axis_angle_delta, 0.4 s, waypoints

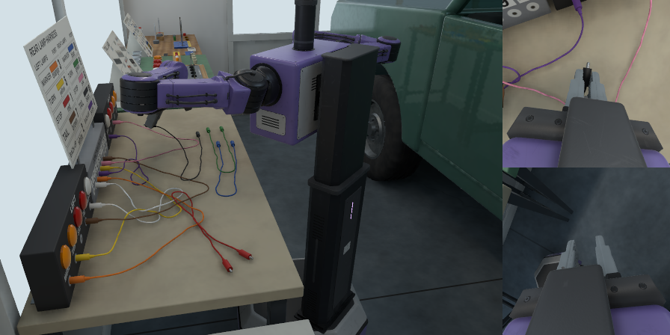R 399 -410 118, 42 0 -91, -1 -100 0, 30. L 481 271 91, 47 17 -87, 34 -94 0, 12. Base. Camera -648 1110 626, 56 -69 -46, -78 -63 0

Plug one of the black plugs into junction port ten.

right position: 0.0 0.0 0.0
left position: 2.6 8.5 -2.2; rotation: 0.01 0.00 1.00 26.5; gripper: 0.0
base: 0.0 0.0 0.0
